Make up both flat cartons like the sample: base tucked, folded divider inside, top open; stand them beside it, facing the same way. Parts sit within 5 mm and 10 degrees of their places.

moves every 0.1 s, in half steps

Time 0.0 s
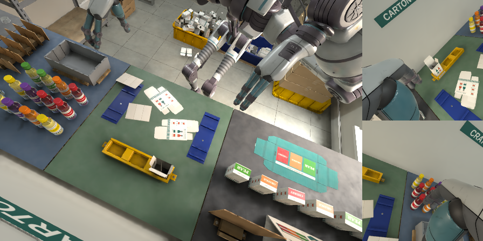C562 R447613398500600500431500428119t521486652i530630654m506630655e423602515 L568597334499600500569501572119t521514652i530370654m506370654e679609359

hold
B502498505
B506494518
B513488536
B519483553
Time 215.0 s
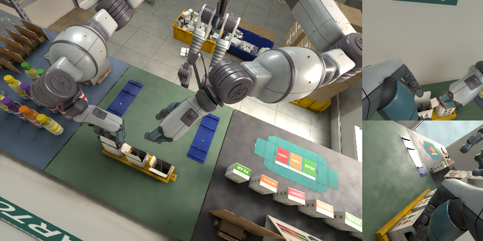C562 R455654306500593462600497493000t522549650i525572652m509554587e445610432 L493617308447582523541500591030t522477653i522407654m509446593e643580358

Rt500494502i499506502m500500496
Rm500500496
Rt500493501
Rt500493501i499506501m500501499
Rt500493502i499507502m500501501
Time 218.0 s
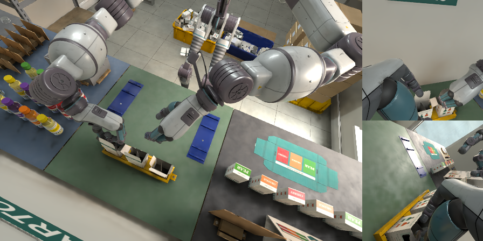C562 R456652306500593462600497493007t522538652i523578654m508554593e445610432 L494617308447582523541500591030t522477653i522407654m509446593e643580358

R500504497t498477502i497522502
R500496497t499495502i499505502
R499488499t500500501i500499500m500500499
R499490499t501508498i501492498m500500496
Rt502516496i503484495
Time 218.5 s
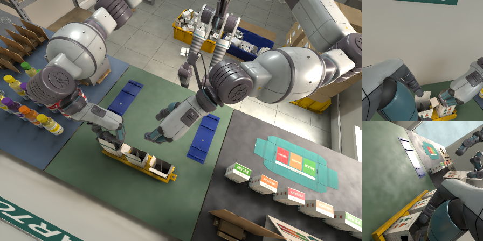C562 R455650306500593462600497493004t522540652i524575654m508555591e445609432 L494617308447582523541500591030t522477653i522407654m509446593e643580358

Rt501514496i502487496m500500496
R501500501i501492498m500500496
Rt499490503i498511504m500500504
R500506500t499494502i499507502m500500504
R499512499t499491503i498509503m500499504
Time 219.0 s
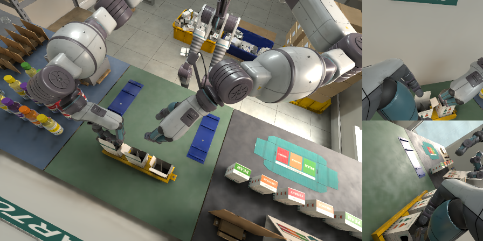C562 R455650306500593462600497493000t522543652i524573654m508554591e445609432 L494617308447582523541500591030t522477653i522407654m509446593e643580358

R500514500m500500502
Rm500500501
R500504500i500501500
R500502500
Ri500501500
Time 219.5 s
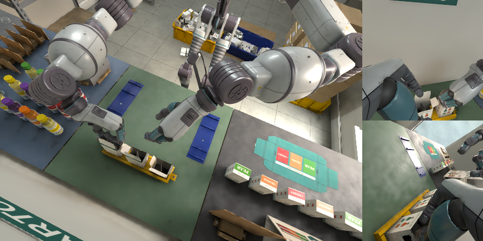C562 R455652306500593462600497493005t522539653i524576655m508554593e445610432 L494617308447582523541500591030t522477653i522407654m509446593e643580358

R500508500
R500512500t500496500i500504500
Rt500493500i499508500
Rt500491500i499509500
Rt500489501i499511501
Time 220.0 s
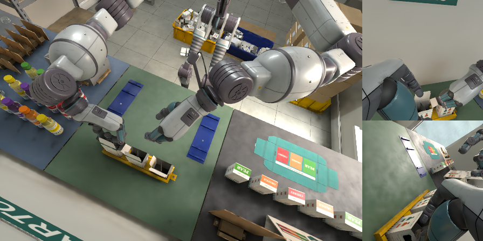C562 R456653306500593462600497493005t522540652i524576653m508554593e445610432 L494617308447582523541500591030t522477653i522407654m509446593e643580358

Rt499488501i498512501
Rt500487502i498513502
Rt500486502i498514502
Rt500486502i498515502
R499506499t500485502i498515502
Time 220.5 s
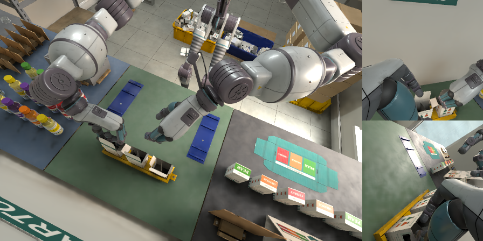C562 R455653306500593462600497493007t521539652i524577653m508554593e445610432 L494617308447582523541500591030t522477653i522407654m509446593e643580358

R499500499t500484502i498516502
R500492497t500483503i498517503
R501490499t500495502i499506502
R501492499t500504500i500499500m500500497
Rt501510498i501492498m500499496
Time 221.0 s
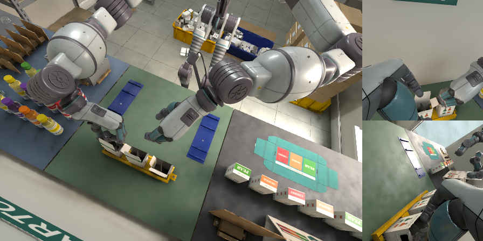C562 R456650306500593462600497493012t521536653i523581654m508554592e445609432 L494617308447582523541500591030t522477653i522407654m509446593e643580358

Rt501509498i501492498
Rt500502500i500498500m500500496
Rt499492502i499507502m500500503
Ri499507502m500500503
R500488500m500500503
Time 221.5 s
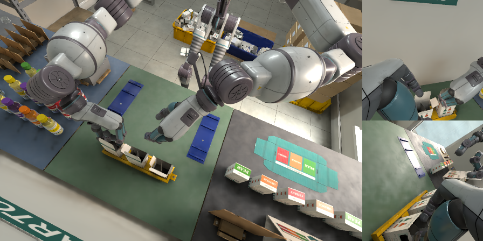C562 R456650306500593462600497493012t521535653i523581655m509554592e445609432 L494617308447582523541500591030t522477653i522407654m509446593e643580358

R500468500m500501502
R497444506
R492430515
R489428527
R489436535500498500500
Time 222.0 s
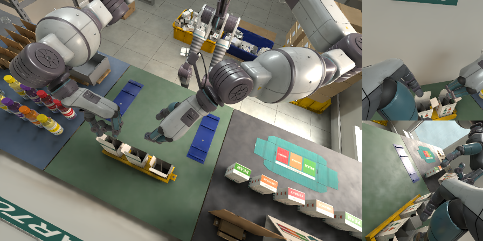C562 R454637308500593462600497492014t521534653i523582655m509555593e441606434 L494617308447582523541500591030t522477653i522407654m509446593e643580358

R489456529
R494480517e483492514
hold
hold
hold
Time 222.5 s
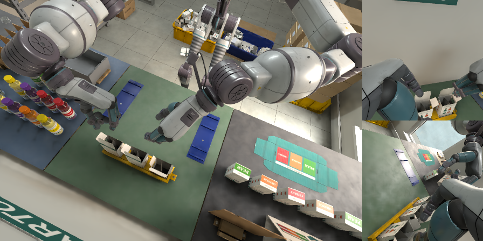C562 R453631312500593462600497493014t521534653i523582655m509555593e437604437 L494617308447582523541500591030t522477653i522407654m509446593e643580358

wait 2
Lt500504501i500494501m499500504
Lt500515502i502486502m499498523
Lt500523502i502473501m497473550
Lt500531498i505474499m496434555
Lt500524497i507478497m498435538
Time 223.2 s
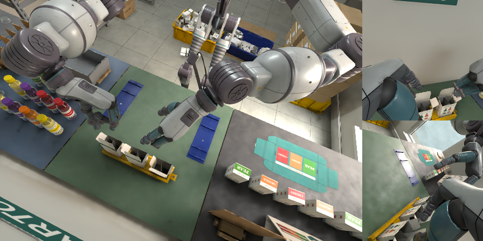C562 R453631312500593462600497493014t521534653i523582655m509555593e437604437 L494617308447582523541500591063t521495655i523386657m507435630e643580358

Lm500454512
Lm501478501
Lm501489500
Lm500493500
hold
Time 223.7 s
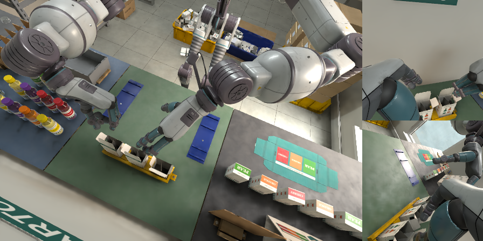C562 R453631312500593462600497493014t521534653i523582655m509555593e437604437 L494617308447582523541500591119t521514652i530371654m506371655e643580358

R497498503t500499500i499501500 L494500500499500499500t500493502i500502501m500501500
R479488525t500496500i499505500 L469508499493502487500t500490502i500505501m500505500
R456478552t500492500i499508500 L436518500488504476500t500487501i500508501m500508500
R430470577t501490500i499510500 L402526498483504464500t500488500i500510500m500510499e366466480
R418468591 L384532499479504457500t500490500i500510500m500511500e336456487
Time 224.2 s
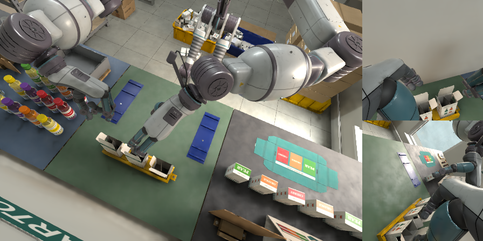C562 R446627321499592462600498493025t521527653i522589655m509555593e430605445 L483621307460590519543500591102t521501653i530380655m506378655e627577355

R416464595 L377534498476506451500t500491500i500510500m500511500e316456500
R422462595t500498500 L381534499475506453500t500490500i500510500m500511500e310464514
R424462594 L395530497477504458500t500489500i500511500m500511500e328470527
R425464593 L415526497481504468500t500489500i500511500m500511500e356480531
R430464583 L451512497488502481500i500510500m500511500
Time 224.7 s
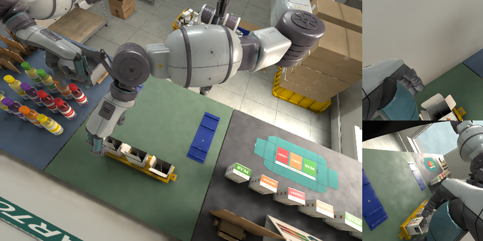C562 R427618343500592462600497493031t522523653i522593655m509555593e417604465 L459629306494600505546499589073t521487653i530394655m506393655e584569358

R443472568 L483504499t500499500i500501500m500501500
R469482540 Lt500503500i500501500m500501500
R493494513 Lt500500499i500502500m500502500
L501502499500500500500t500499500i500502500m500502500
L499502499t500494500i500504500m500503500
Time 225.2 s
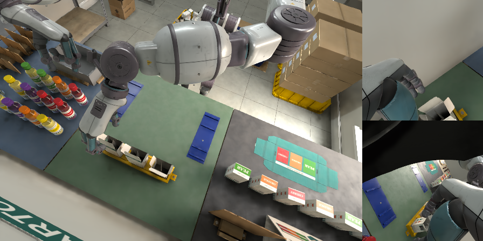C562 R417613354500592462600497493031t522523653i522593655m509555593e413603472 L455630305500600501547499588062t522483653i530401655m506401655e580568359

Lt500498500i500502500m500502500
Lt500497500i500503500
L499498501t500501500i501500500
R500500500 L499498501
Li500499500
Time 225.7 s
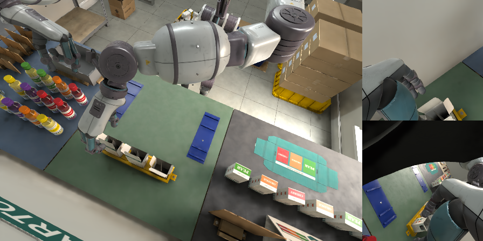C562 R417613355500592462600497493031t522523653i522593655m509555593e413603472 L455630306500600501547499588058t522481653i530403655m506402655e579568359

hold
R499500501
hold
L499514499
L499542496
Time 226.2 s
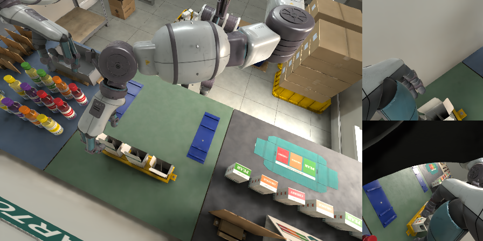C562 R417613355500593462600497493031t522523653i522593655m509555593e413603472 L455630305500600501547499588058t522481653i530403655m506402655e579569359

L499566493
L499574490500500497500
L497572491e487532507
L497570497e490530507
L500562500e497530506
